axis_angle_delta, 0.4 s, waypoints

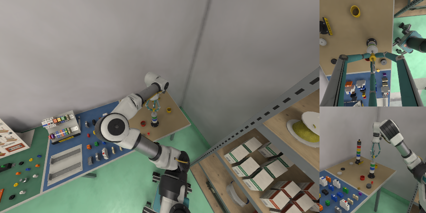R 313 -544 244, 0 4 -100, -11 99 4, 16, tips 0 -14 199, 12 7 199, -13 7 199. Base. Head -74 53. Camera 130 -79 948, 17 -58 -80, -96 -28 0

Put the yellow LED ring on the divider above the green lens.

position: -0.1 0.0 -5.2; rotation: -0.97 -0.13 -0.19 0.2; gripper: 0.1; thumb: 0.0 0.9 -0.3; index: -1.2 -0.6 -0.4; middle: 1.4 -0.8 -0.5
base: 0.0 0.0 0.0
